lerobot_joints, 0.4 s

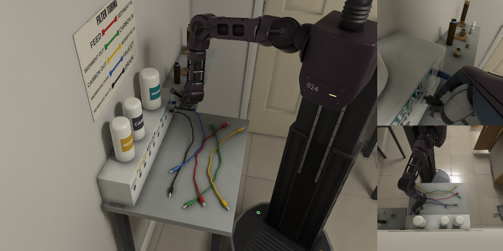R joints 33 83 -109 92 32 -54 -141, 150 -582 898, 37 -37 -85, -85 -51 -14, 8, tips 13 25 104, 13 53 105, 6 38 53, -9 35 47, -18 35 43. Torso joints 860. Base. Camera 984 239 1851, -56 -49 -67, -66 75 0
{"j1.pos": 33.4, "j2.pos": 83.4, "j3.pos": -108.9, "j4.pos": 92.3, "j5.pos": 31.7, "j6.pos": -53.8, "j7.pos": -141.3, "grip.pos": 10, "thumb_x.pos": 12.6, "thumb_y.pos": 25.0, "thumb_z.pos": 104.4, "index_x.pos": 13.0, "index_y.pos": 52.9, "index_z.pos": 105.5, "middle_x.pos": 5.8, "middle_y.pos": 38.1, "middle_z.pos": 53.1, "ring_x.pos": -8.8, "ring_y.pos": 35.3, "ring_z.pos": 47.1, "little_x.pos": -18.4, "little_y.pos": 35.0, "little_z.pos": 42.5, "t1.pos": 859.5, "forward.pos": 0.0, "left.pos": 0.0, "turn_left.pos": 0.0}

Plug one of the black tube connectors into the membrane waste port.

{"j1.pos": 33.0, "j2.pos": 83.1, "j3.pos": -108.7, "j4.pos": 95.2, "j5.pos": 33.1, "j6.pos": -56.5, "j7.pos": -138.5, "grip.pos": 12, "thumb_x.pos": 12.7, "thumb_y.pos": 24.3, "thumb_z.pos": 104.4, "index_x.pos": 12.8, "index_y.pos": 55.4, "index_z.pos": 105.5, "middle_x.pos": 5.8, "middle_y.pos": 37.1, "middle_z.pos": 55.1, "ring_x.pos": -8.8, "ring_y.pos": 35.3, "ring_z.pos": 49.1, "little_x.pos": -18.4, "little_y.pos": 34.5, "little_z.pos": 44.5, "t1.pos": 859.5, "forward.pos": -0.1, "left.pos": 0.2, "turn_left.pos": 0.0}
